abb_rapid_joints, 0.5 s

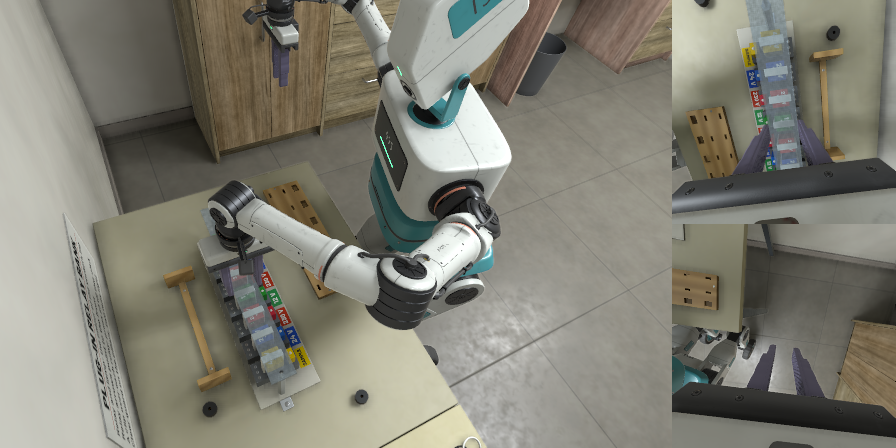R joints 150 79 -122 115 -69 110 22, 335 -390 193, 0 0 -100, 25 -97 0, 31. L joints 121 37 -116 91 -66 84 -28, 493 208 125, 0 0 -100, 96 26 0, 49. Torso joints 217. Base. Camera 478 678 952, -20 -57 -80, -97 21 10
T_ROB_R: MoveAbsJ [150.0,78.6,-122.5,114.6,-68.6,109.6,21.9], vmax, fine, tool0;
T_ROB_R: g_MoveTo 30.7;
T_ROB_L: MoveAbsJ [121.0,37.3,-115.9,91.1,-65.9,84.1,-27.7], vmax, fine, tool0;
T_ROB_L: g_MoveTo 49.1;
Set_torso [217.0];
Set_base [0.0,0.0,0.0];

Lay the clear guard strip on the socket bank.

T_ROB_L: MoveAbsJ [119.8,37.4,-116.2,91.9,-66.9,82.7,-27.2], vmax, fine, tool0;
T_ROB_L: g_MoveTo 38.7;
Set_base [0.1,0.0,0.0];
